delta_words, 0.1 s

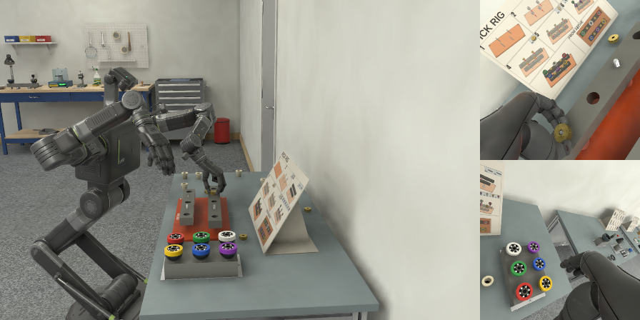R -257 386 1346, 0 100 1, 72 1 -70, 96, tips 15 -12 123, 21 106 124, 4 106 125, -13 107 122, -28 104 102. L -117 616 1765, -1 100 0, -96 -1 28, 21, tips 15 -29 124, 24 -65 124, 6 -66 125, -9 -40 59, -21 -39 54. Base. Camera 706, 0 26 97, 100 1 0

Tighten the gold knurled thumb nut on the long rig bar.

R up 1 tipaway 0 L up 1 near 1 cw 27 close 15t503472489i498514495m499516494r500499498l500499498 B500500500
